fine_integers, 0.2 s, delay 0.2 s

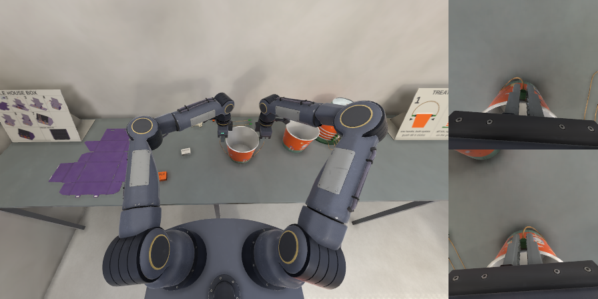R 564 -193 137, 0 -3 -100, -100 3 0, 10. L 572 7 137, 0 3 -100, 100 -1 0, 10. Base. Head 0 54. Camera 47 -1 777, 58 0 -81, 0 -100 0
56412,-19296,13677,21794,-22348,260,1016,57153,694,13725,-22236,-21957,-323,1016,0,0,0,-16,9498

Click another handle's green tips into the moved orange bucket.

56306,-19548,13693,21986,-22412,0,0,56975,992,13729,-22434,-22004,-68,0,5,5,0,-5,9497
